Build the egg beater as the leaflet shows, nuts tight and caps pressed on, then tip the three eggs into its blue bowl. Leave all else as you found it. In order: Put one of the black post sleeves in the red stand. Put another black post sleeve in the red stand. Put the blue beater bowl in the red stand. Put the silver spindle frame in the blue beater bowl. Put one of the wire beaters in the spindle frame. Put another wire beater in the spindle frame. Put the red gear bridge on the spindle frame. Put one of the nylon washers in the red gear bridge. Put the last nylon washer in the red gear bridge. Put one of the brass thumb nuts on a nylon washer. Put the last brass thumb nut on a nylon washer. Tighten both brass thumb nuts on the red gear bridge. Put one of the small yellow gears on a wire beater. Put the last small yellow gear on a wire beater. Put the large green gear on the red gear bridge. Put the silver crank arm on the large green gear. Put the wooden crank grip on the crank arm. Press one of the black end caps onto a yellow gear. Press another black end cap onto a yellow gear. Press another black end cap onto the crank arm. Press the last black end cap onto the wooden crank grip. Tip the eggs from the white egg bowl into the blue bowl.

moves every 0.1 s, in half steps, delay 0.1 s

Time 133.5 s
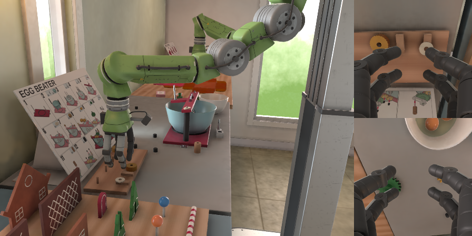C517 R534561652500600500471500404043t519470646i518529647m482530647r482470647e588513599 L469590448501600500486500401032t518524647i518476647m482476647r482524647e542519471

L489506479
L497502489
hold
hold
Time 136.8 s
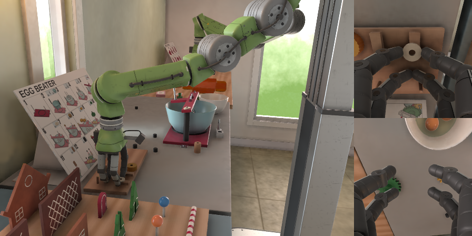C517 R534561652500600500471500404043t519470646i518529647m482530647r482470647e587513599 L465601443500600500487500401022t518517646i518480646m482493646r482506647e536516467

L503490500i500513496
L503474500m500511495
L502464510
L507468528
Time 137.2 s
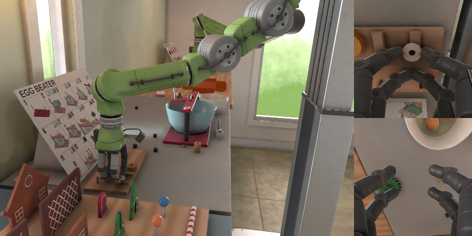C517 R534561652500600500471500404043t519470646i518529647m482530647r482470647e588513599 L466599444500600500487500401020t518516646i518481646m482494645r482505646e536517468

L512474556
L516474584
L520470604
L522468613
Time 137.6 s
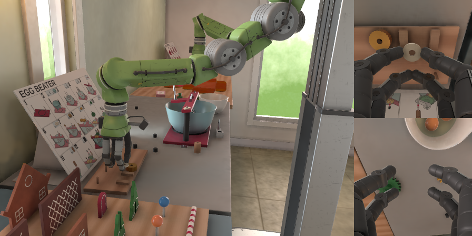C517 R534561652500600500471500404043t519470646i518529647m482530647r482470647e588513599 L467594454500600499487499401020t518516646i518481646m482494645r482505646e542520473

L521466618
L519466616
L518468615
L518468615
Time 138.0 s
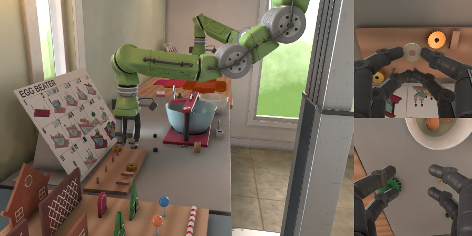C517 R534561652500600500471500404043t519470646i518529647m482530647r482470647e587513599 L471587478500600499487499401020t518516646i518481646m482494645r482505646e549523483

L516468617501504499500
L516468617501510499500
L514468617503522500500
L514468617503536500500
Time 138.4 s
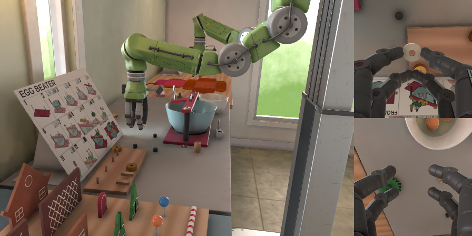C517 R534561652500600500471500404043t519470646i518529647m482530647r482470647e587513599 L475580502500600499484499401020t518516646i518481646m482494645r482505646e551523491

L511466617501546499500
L511468617501552499500
L509466616503558500500
L511468614501562501500
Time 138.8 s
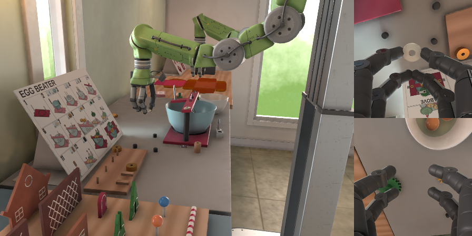C517 R534561652500600500471500404043t519470646i518529647m482530647r482470647e587513599 L477574527500600499455499411020t518516646i518481646m482494645r482505646e549519501

L512468615501564501500
L515470615501564499500
L522470613501564499500
L530472613503564500500
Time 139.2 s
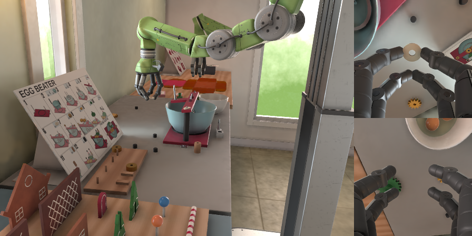C517 R534562652500600500471500404043t519470646i518529647m482530647r482470647e588513599 L479567552500600499420500440020t518516646i518481646m482494645r482505646e545513512

L542476610501562501500
L554480605501560501500
L572486594501556499500
L585490582503550500500
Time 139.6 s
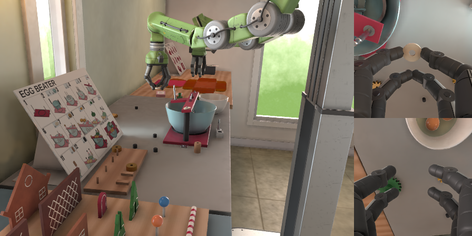C517 R534562653500600500471500404043t519470646i518529647m482530647r482470647e588513598 L487563576500600499402500481020t518516646i518481646m482494645r482505646e545506525

L596494570501540501500
L605500559500530500500
L609502549501518499500
L607508539
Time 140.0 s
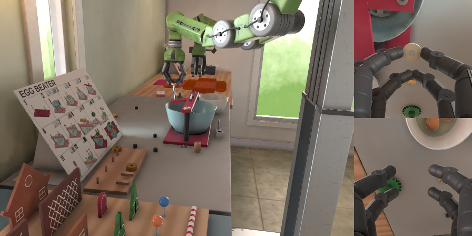C517 R534562652500600500471500404043t519470646i518529647m482530647r482470647e588513598 L506562592499600499401499512020t518516646i518481646m482494645r482505646e554506531

L594506530
L573506520
L546502509
L520502502
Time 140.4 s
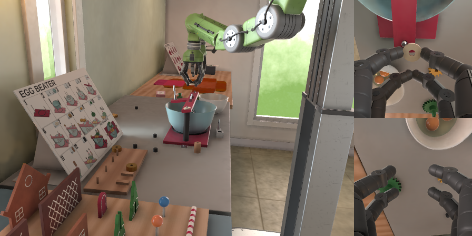C517 R534561652500600500471500404043t519470646i518529647m482530647r482470647e587513599 L525563599500600500401500515020t518516646i518481646m482494645r482505646e563510532

hold
hold
L503498497
L503500494
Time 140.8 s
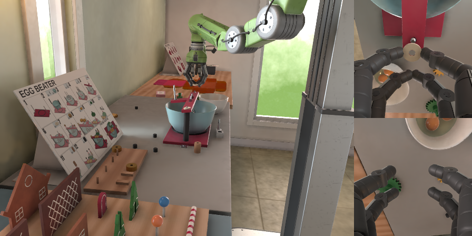C517 R534562652500600500471500404043t519470646i518529647m482530647r482470647e587513599 L528564599500600500401500514020t518516646i518481646m482494645r482505646e564511532

L501506493
L498514490
L498520490
L500520492
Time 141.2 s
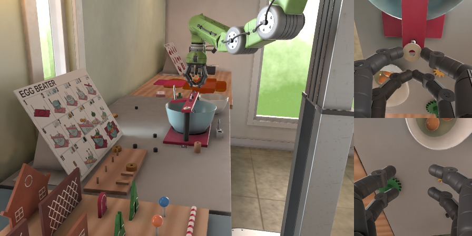C517 R534562652500600500471500404043t519470646i518529647m482530647r482470647e588513599 L528565599500600500401500514020t518516646i518481646m482494645r482505646e564511531

L501516496
L501512496
L503510497
L503508497
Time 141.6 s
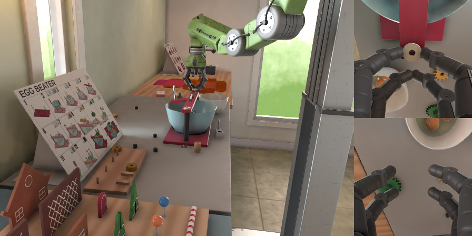C517 R534562652500600500471500404043t519470646i518529647m482530647r482470647e587513599 L527569598500600500401500514020t518516646i518481646m482494645r482505646e564513530

L501506499
L501504499
hold
hold
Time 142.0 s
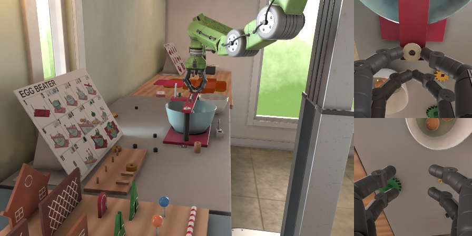C517 R534561652500600500471500404043t519470646i518529647m482530647r482470647e588513599 L527570598500600500401500514020t518516646i518481646m482494645r482505646e564513530

L501486499
L503470500
L504460504
L506464505
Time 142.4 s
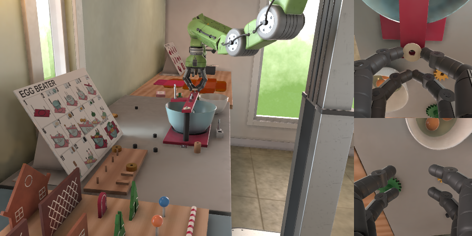C517 R534562653500600500471500404043t519470646i518529647m482530647r482470647e587513599 L527568598500600500401500514020t518516646i518481646m482494645r482505646e564513530

L506476503
hold
hold
hold
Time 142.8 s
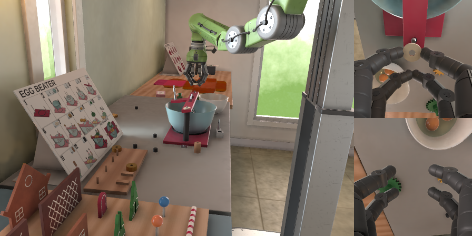C517 R534561652500600500471500404043t519470646i518529647m482530647r482470647e588513599 L528563599500600500401500514020t518516646i518481646m482494645r482505646e564511531

L498506496
L497514492
L498522490
L500524492
L500520494
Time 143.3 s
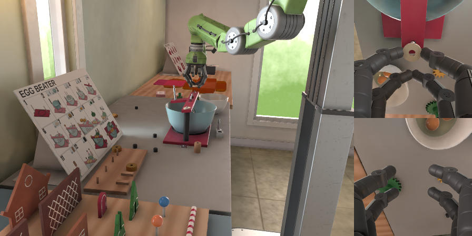C517 R534562653500600500471500404043t519470646i518529647m482530647r482470647e587513599 L527566598500600500401500514020t518516646i518481646m482494645r482505646e564512531

L501514496
L500512497
L503510497
L501506499
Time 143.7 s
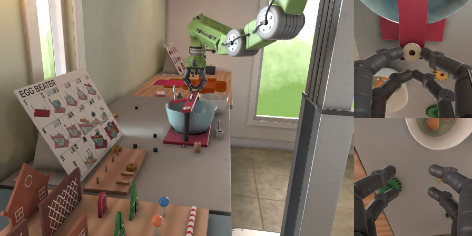C517 R534562652500600500471500404043t519470646i518529647m482530647r482470647e588513599 L527570598500600500401500514020t518516646i518481646m482494645r482505646e564513530

L501504499
hold
hold
hold
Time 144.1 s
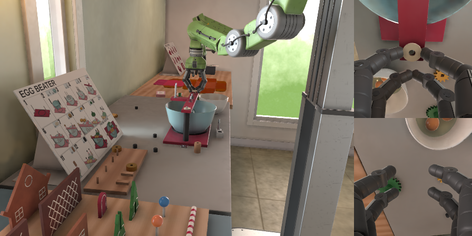C517 R534561652500600500471500404043t519470646i518529647m482530647r482470647e587513599 L527570598500600500401500514020t518516646i518481646m482494645r482505646e564513530

L501488499
L503472500
L504460504
L507464504
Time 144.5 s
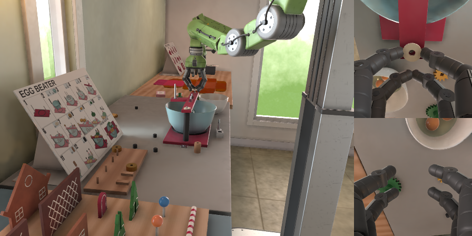C517 R534562653500600500471500404043t519470646i518529647m482530647r482470647e587513599 L527568598500600500401500514020t518516646i518481646m482494645r482505646e564513531

L506476503
hold
hold
hold
